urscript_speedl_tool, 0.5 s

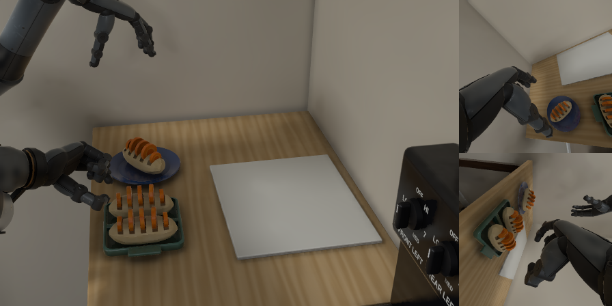R -203 590 905, 85 52 3, 1 -7 100, 31, tips 17 13 109, 27 79 110, 6 44 75, -13 40 66. L -213 450 1177, 0 100 0, -83 0 -56, 96, tips 17 13 122, 29 -106 123, 6 -107 125, -18 -107 121. Base. Camera 1637, 0 50 87, 100 0 0

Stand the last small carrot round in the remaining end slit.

halt
